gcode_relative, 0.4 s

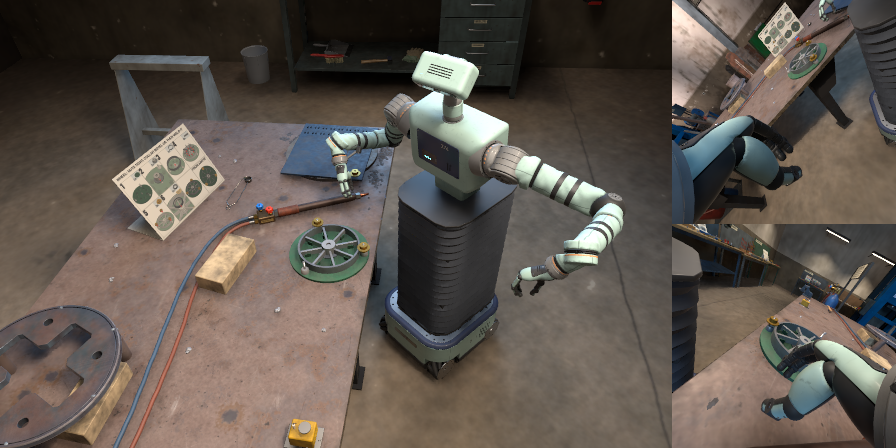R 254 -302 96, -13 33 -94, 79 60 10, 40, tips 12 13 104, 20 66 105, 5 65 105. L 299 519 242, 0 0 -100, -64 77 0, 19, tips 13 -24 104, 18 -56 106, 3 -55 105. Base. Camera 1231 957 1361, -43 -61 -67, -78 63 -7

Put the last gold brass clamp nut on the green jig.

T1 G91 G1 X-92.5 Y-98.6 Z14.4 A-10.4 B-5.9 C-2.1 S39.7
T2 G91 G1 X-0.7 Y-0.2 Z0.1 A0.0 B0.0 C0.0 S19.1
